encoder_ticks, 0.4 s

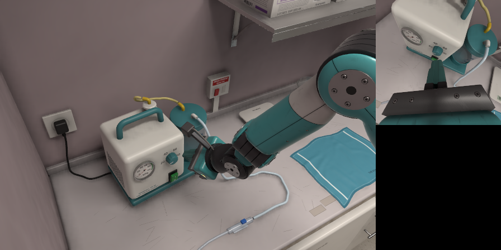R joints 23 45 114 6 -32 157, 745 -342 216, 70 -39 -60, -16 -91 39, 0. Torso joints 882. Camera 607 189 818, 20 -72 -67, -96 -28 2
2308,2558,3344,2111,1686,3838,0,882

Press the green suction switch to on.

2299,2733,3295,2140,1546,3869,0,882
